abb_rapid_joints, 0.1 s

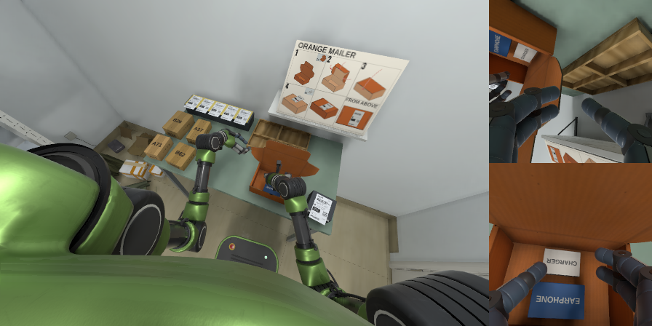R joints -26 -11 120 16 -68 96, 490 -48 947, 62 -14 -77, 3 -98 21, 54, tips 0 -35 145, 12 35 147, -12 36 147. L joints 7 0 114 23 -59 -145, 577 146 1011, 32 -67 -67, 90 43 0, 24, tips 0 21 145, 12 -20 146, -12 -20 146. Torso joints 690. Base. Camera 97 19 1680, 49 14 -86, 27 -96 0
T_ROB_R: MoveAbsJ [-26.5,-10.6,119.9,16.2,-68.5,96.3], vmax, fine, tool0;
T_ROB_R: g_MoveTo 53.6;
T_ROB_R: Set_thumb [0.0,-35.1,145.5];
T_ROB_R: Set_index [11.5,35.1,146.9];
T_ROB_R: Set_middle [-11.5,36.1,146.9];
T_ROB_L: MoveAbsJ [7.1,-0.4,114.4,23.4,-59.1,-144.9], vmax, fine, tool0;
T_ROB_L: g_MoveTo 24.5;
T_ROB_L: Set_thumb [0.0,21.2,145.3];
T_ROB_L: Set_index [11.5,-20.3,146.2];
T_ROB_L: Set_middle [-11.5,-20.3,146.2];
Set_torso [690.3];
Set_base [0.0,0.0,0.0];

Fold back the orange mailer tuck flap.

T_ROB_R: MoveAbsJ [-28.9,-11.7,123.8,11.6,-77.4,79.0], vmax, fine, tool0;
T_ROB_R: g_MoveTo 32.7;
T_ROB_R: Set_thumb [0.0,-23.1,145.5];
T_ROB_R: Set_index [11.5,23.1,146.9];
T_ROB_R: Set_middle [-11.5,24.1,146.9];
T_ROB_L: g_MoveTo 24.4;
T_ROB_L: Set_thumb [0.0,21.7,145.4];
T_ROB_L: Set_index [11.5,-20.5,146.2];
T_ROB_L: Set_middle [-11.5,-20.5,146.2];
